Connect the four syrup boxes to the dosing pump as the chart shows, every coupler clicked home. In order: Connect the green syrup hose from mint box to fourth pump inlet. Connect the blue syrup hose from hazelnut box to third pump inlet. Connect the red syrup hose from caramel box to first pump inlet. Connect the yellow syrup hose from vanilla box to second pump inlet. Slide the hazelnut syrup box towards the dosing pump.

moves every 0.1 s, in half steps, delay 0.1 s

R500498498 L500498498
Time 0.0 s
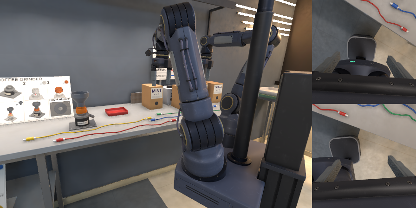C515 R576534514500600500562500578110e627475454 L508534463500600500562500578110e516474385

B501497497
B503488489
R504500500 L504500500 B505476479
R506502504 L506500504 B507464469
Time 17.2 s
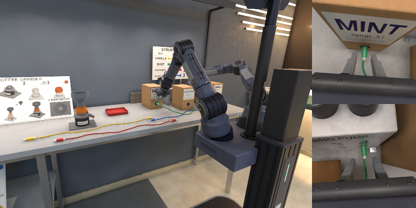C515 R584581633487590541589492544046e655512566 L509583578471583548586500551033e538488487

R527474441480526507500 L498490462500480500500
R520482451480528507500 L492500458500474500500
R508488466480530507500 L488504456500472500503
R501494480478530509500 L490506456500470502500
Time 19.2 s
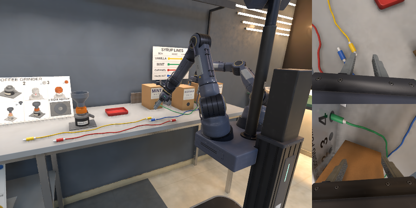C515 R583571614473595486577513437080e655515567 L501586533443582500500500600039e559480485

R492516492480528507500 L494506456500472500500e492502502
R494536494482528507500 L494506454500472500500e492504504
R496558496482526507500 L494506456500472500500
R498570496484524507500 L496504460500474500500
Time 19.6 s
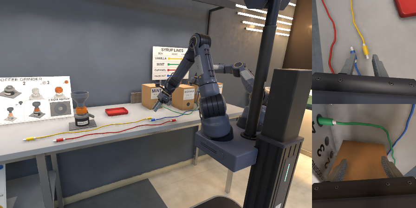C515 R581574613465591480562507422080e657518569 L499587525444582489481500598039e559480485

R498564496488518507500 L497504470500480500500
R500546498492512504500e513530511 L497502478500486500500
R500524498496508502500 L497500486
L500500494500498500500
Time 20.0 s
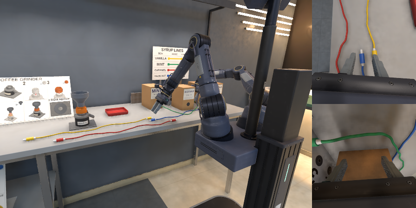C515 R580589613457587476548500412080e661524572 L498588517447582479464500593039e558481486

hold
hold
L500498498
R496502496
R490510492
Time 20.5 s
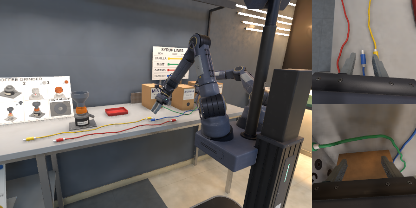C515 R580590613456587476547500412080e661525572 L498588517447582479463500593039e558481486

R481514487
R475516483
R473512479
R477504475
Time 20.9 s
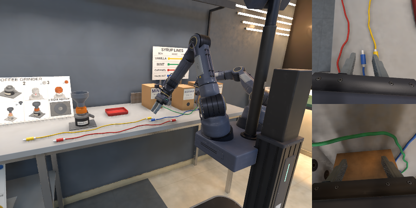C515 R576593611456587477547500412080e659526573 L498588517447582479463500593039e558481486

R468500465
R462496458
R458496454
R464496456
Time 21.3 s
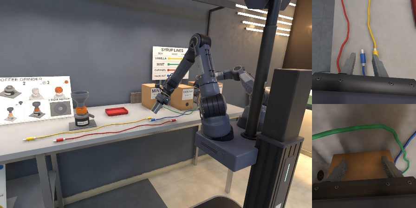C515 R574594608457587478546500411080e658524572 L499588517447582479463500593039e559481486

R468496459
R468496459e492502500
R466496455
R466498455
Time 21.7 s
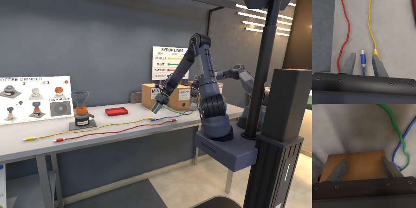C515 R568594600457587478546500411080e656522571 L498588517447582479463500593039e558481486

R464496456
R466496457
R470496461
R477496469
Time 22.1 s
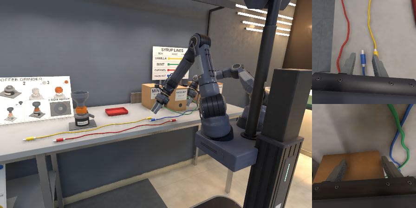C515 R563594593457587478545500411080e654520570 L498588517447582479463500593039e558481486

R483496477
hold
hold
R490496490
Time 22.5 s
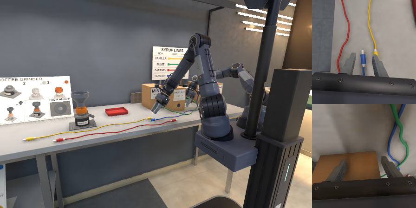C515 R561594590457587478545500411080e653519569 L498588517447582479463500593039e558481486

hold
R492498494500494504527
R494498504500494506500
R497500520500492508530
R500502536500490510500
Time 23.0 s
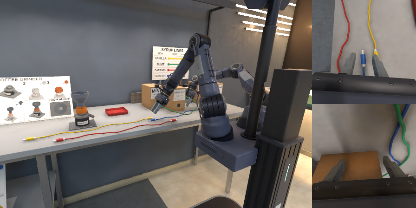C515 R560594591455586477547501412096e653520570 L498588516447582479463500593039e558481486

R498504548503488514500
R490504552503486516500
R482504553503486518500
R480504547503486516500
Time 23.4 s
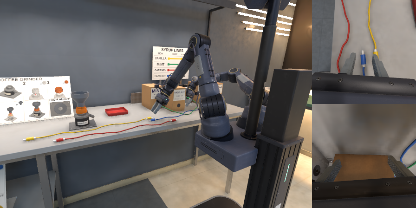C515 R558595602449582474555508417110e652528573 L498588516447582479463500593039e558481486

R481502533503488512500
R483500515502494508500
R484500503502498504500
R484500495
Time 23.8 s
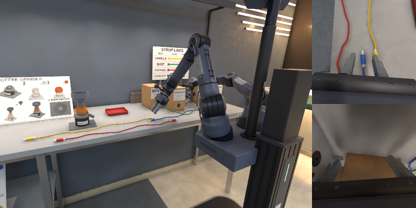C515 R554596608444578471559513421110e646537575 L498588517447582479463500593039e558481486

R484498491
R486498491
R488498491
R492498492
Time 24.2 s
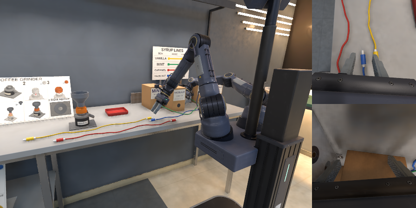C515 R551596607444578471560514421110e644538574 L498588516447582479463500593039e558481486

R496498494e498512502
R500498494e502510502
R504498490e506500502
R507498484e512492501
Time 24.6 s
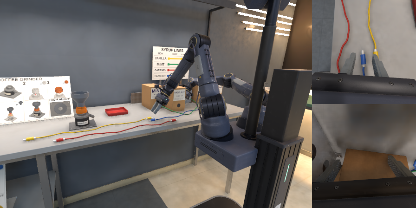C515 R550596606444578471559514421110e644539575 L498588516447582479463500593039e558481486

R507498480
R507498474
R508498466
R508498458
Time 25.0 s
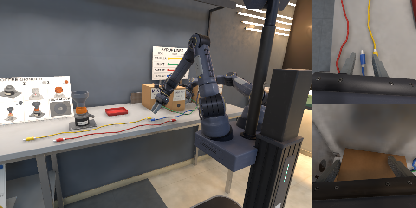C515 R551596604443578473558514419110e647536575 L498588517447582479463500593039e558481486

R506498454 L502498496
R504498452
R502498452
R502498456
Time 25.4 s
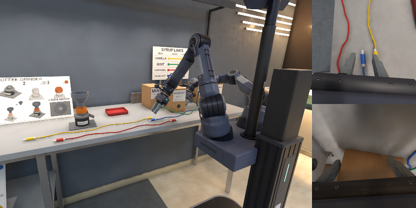C515 R553596599443578475556515419110e652532574 L498588517447582479463500593039e559481486

R502498458
R501498468
R499498476
hold
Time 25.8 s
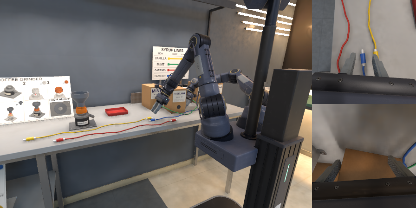C515 R553596594443578474557514419110e654530574 L498588517447582479463500593039e559481486

hold
hold
R495498472496508502500
R492498462496520504500
R496498464496512504500
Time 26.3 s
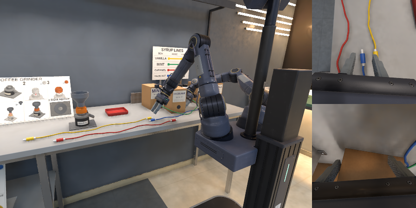C515 R553596593441577478551514415110e655529573 L498588517447582479463500593039e558481486

R499498474
R497498484498494500500
R496498492
R498496502
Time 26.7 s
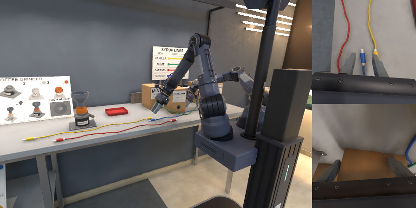C515 R553596591439577480546514412110e657526573 L498588517447582479463500593039e558481486

R503494512498496498500
R517490521498498496500
R531488519498500494500
R536488502e522492499
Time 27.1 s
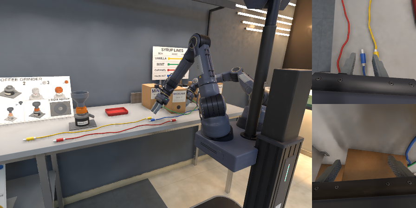C515 R555595595441578478548512413110e656527573 L498588516447582479463500593039e558481486

R529490481500500498500e526488497
R515494473500500498500e514488495
R499498472
R485500475
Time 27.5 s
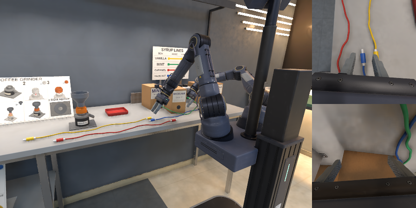C515 R560593591442579478548511413110e661524572 L498588516447582479463500593039e558481486

R477498481
R471498479
R463498476
R463498470
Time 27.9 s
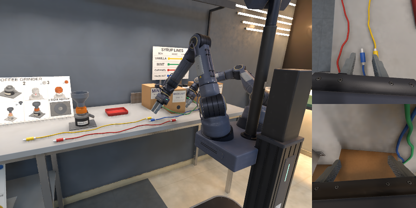C515 R556593589442579480546511412110e659522571 L499588517447582479463500593039e559481486

R463498472
R469498477
R475498481
hold
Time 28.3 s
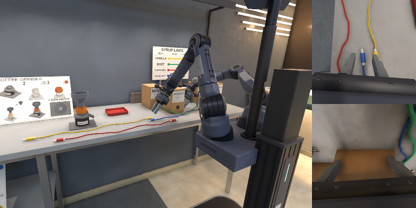C515 R551593586443579479547510412110e654522571 L498588517447582479463500593039e558481486

hold
R502492496
R514486501
R524476509
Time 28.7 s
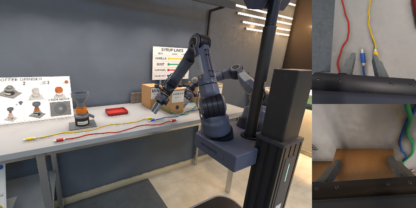C515 R551593585443579478548510413110e653522571 L498588516447582479463500593039e558481486

R526468509e526494499
R518476505
hold
hold
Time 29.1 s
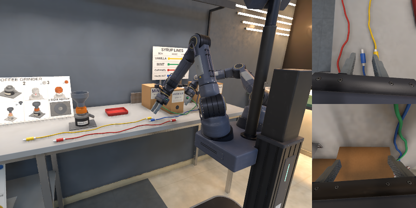C515 R555588587442579478548511413110e658520570 L498588516447582479463500593039e558481486

hold
R510498502502500496492 L500498498500498500500
R524500505504500490485
R540500510509500484500 L500500498500498500500
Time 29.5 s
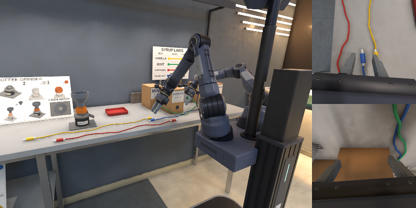C515 R556588588444580478548510413110e658520570 L498588517447582478462500593039e558481486

R557502515513500477477 L500500498500496500500
R571502519515502471500 L500498496500496500500
R577502523515502467485 L500498496500496500500
R579502524514502465500e499468480 L500498496500494500500
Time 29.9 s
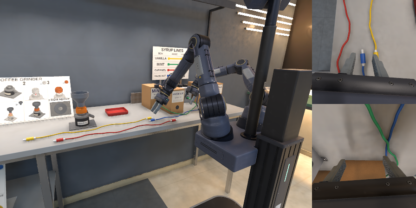C515 R569589592460591487549509413080e659512566 L498588516448582477460500592039e558481487

R579502524514502465493e499472482
R581502524516502465500e499472480 L500500498500496500500
R579500522517502467492 L500500498500494502500
R579500522515502467500 L500498498500494502500
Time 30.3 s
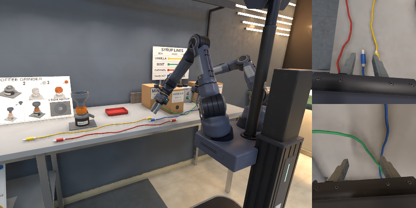C515 R587589597484599498550507414066e660505561 L498588516449582475456500590039e558482487

R579498522515500467492 L500498498500496500500
R579498522516500465500 L498498498500496500500
R579498522516502465493 L498498496500496500500
R579496522515502467500e496492492 L500500496500494500500
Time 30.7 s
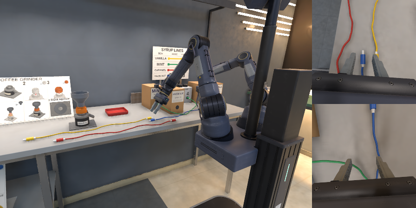C515 R602589602506599508551504414056e659500557 L498588516449582473453500588039e558482488

R581496524517502467492e496494494 L500500498500494500500
R581498524516502465500e492494494 L500498498500496500500
R575494523515502467500e490496496 L500498498500496500500
R571494521515502469500 L500498496500494500500
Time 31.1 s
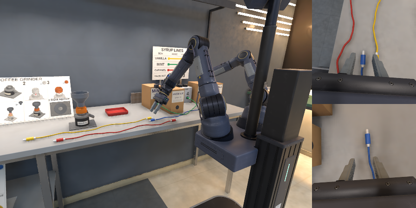C515 R622589608533592521550502413041e658497555 L497588516450582471450500587039e558483489

R565494517513500473500
R545496512509500480500 L500500498502498500500
R528496507507502488500 L500500498502498500500
R514498503504500494500
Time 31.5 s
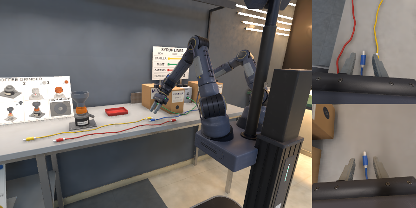C515 R634588612549583528549500413041e656497554 L497588516451582470447500585039e558483490

L500498498
hold
hold
R502510498 L500510498
R502522496 L502522498500500500497
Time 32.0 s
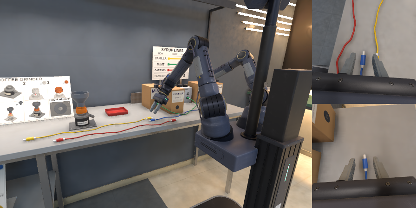C515 R635588613550582528550500413041e656497554 L497588516451582470447500585039e558483490

R502538498 L502538498
R502546498500498500500 L500546498
R502544498 L500544498
R500534498 L502534498
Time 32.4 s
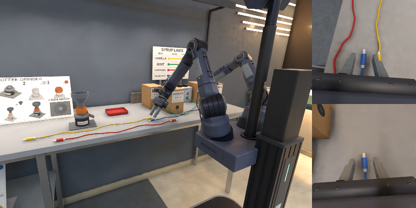C515 R635596612550582528550500413041e654500557 L497596516451582469447500585039e557487496

R500522498 L502522498
R500514498 L500514498
hold
hold
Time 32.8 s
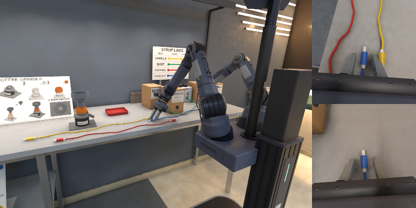C515 R635602612550582529550500414041e653502559 L497602516451582470447500585036e557490500

R502498498500500500460 L502498498500500500465
hold
hold
hold
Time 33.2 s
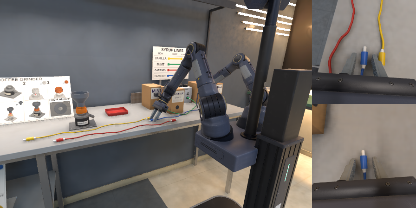C515 R635602612550582529550500414031e653502559 L497602516451582470447500585036e557490500

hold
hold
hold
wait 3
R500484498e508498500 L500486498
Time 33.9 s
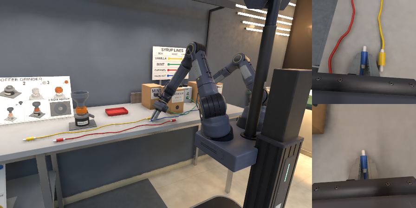C515 R635602612550582529550500414014e653502559 L497602516451582469447500585014e557490500

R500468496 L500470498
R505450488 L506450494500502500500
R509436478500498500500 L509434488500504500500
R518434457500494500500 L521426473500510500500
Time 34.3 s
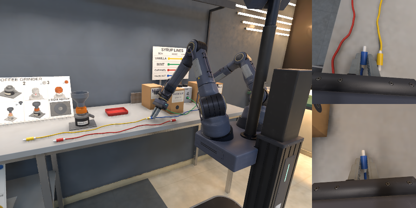C515 R635596612550582529550500414015e655499557 L498596515451582470448500585016e558486495

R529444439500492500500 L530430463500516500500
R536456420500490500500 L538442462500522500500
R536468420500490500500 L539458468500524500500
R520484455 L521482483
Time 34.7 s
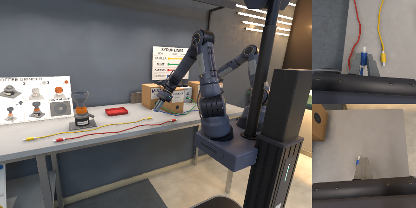C515 R641584599548582532555500417000e664488544 L504581509448582476458500591015e561476476

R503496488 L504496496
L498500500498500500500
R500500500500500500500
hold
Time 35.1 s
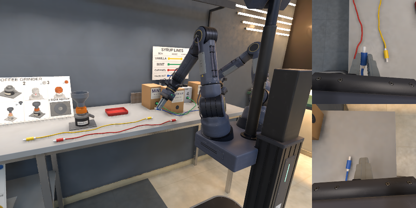C515 R643582594547582533557500418000e667485540 L506579507447582479464500593014e561474470

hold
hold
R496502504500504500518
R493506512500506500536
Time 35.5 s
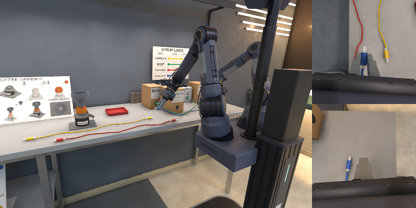C515 R644582594547582533558500418000e667485540 L506579507447582479464500593014e561474470

R485512525500512500500
R478516535500518500540
R474520539500520500500
R476520537500518500500
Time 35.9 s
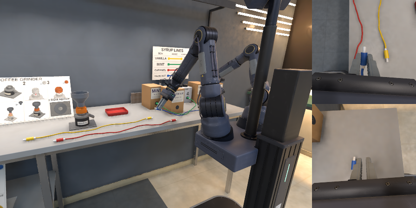C515 R640585599550582528550500413016e662489546 L506579507447582479464500593014e561474470

R483514527502514500500
R489508517502508500500
R494502508
hold
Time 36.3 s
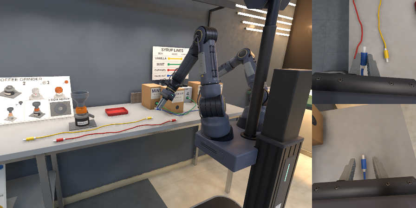C515 R636588606553582523540500408040e656495552 L506579507447582479464500593014e561474470

R502498498500500500500
hold
R500500498
R500510498
R500522498
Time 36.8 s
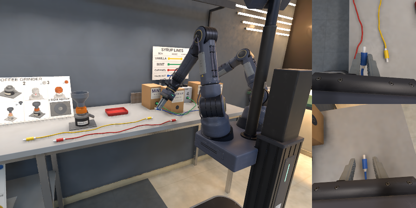C515 R636588606553582523540500408040e655495553 L506579507447582479464500593014e561474470

R502536498
R502546500
R500544498
R500534498
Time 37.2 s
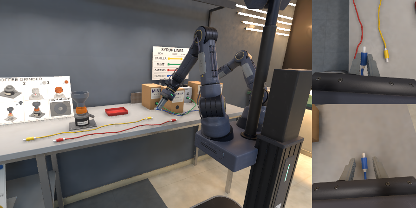C515 R636595606553582523540500408040e653498555 L506579507447582479464500593014e561474470

R502522498
R502514498e502512510
hold
R500500498
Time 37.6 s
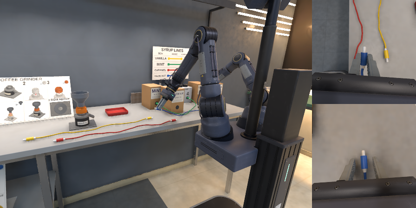C515 R636602606553582523540500408040e652501558 L506579507447582479464500593014e561474470

hold
R500498498500500500460
hold
hold
hold
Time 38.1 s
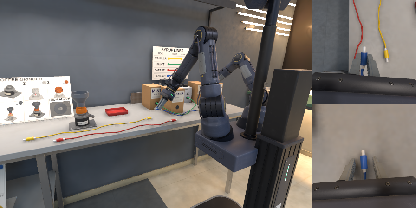C515 R636602606553582523540500408033e652501558 L506579507447582479464500593014e561474470

hold
hold
hold
hold
R500486498 L500498498500504500500
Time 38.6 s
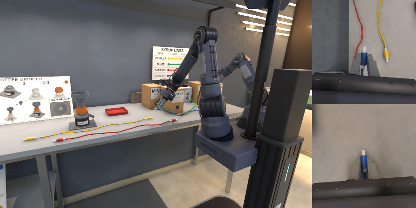C515 R636602606553582523540500408014e652501558 L506579507447582479464500593014e561474470

R500470498 L502498498500508500500
R504450492 L502498498500514500500
R511438481500498500500 L502496498500520500500
R520436463500494500500 L502496498500522500500
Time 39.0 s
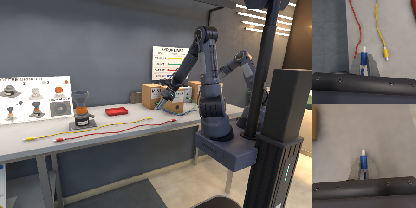C515 R637594605553582523540500408014e654498555 L506579507445582483471501596014e560474468

R530440445500490500500 L502496498502524500500
R539450428500488500500 L502496500502528500500
R542462420500486500500 L504496500500528500500
R535470426500484500500 L506496500500526500500
